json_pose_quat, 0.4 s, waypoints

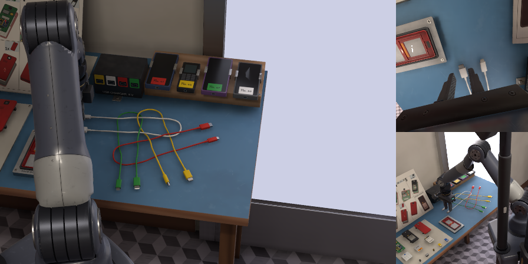R 361 387 35, -1 0 -100, 77 63 -1, 30. Base. Camera -308 -680 1193, 52 50 -70, 70 -71 1
{"arm": {"position": [0.361, 0.387, 0.035], "rotation": [0.002, -0.428, -0.904, 0.003], "gripper": 0.030}, "base": [0.000, 0.000, 0.000]}

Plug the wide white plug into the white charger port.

{"arm": {"position": [0.368, 0.383, 0.011]}}
